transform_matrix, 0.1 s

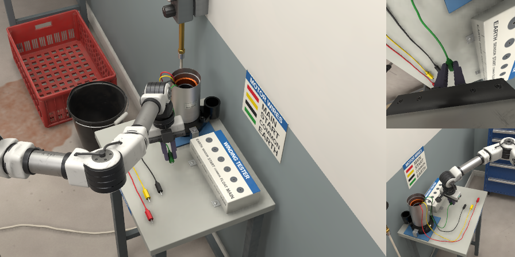R 752 80 79, 11 -25 -96, 99 4 11, 14. Camera 549 -1136 1547, 15 66 -74, 98 -19 2
matrix: -0.007 0.994 0.112 0.752 0.967 0.035 -0.251 0.080 -0.254 0.106 -0.961 0.079; gripper: 0.014

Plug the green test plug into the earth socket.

matrix: 0.080 0.986 0.150 0.763 0.990 -0.061 -0.127 0.085 -0.116 0.158 -0.981 0.097; gripper: 0.000
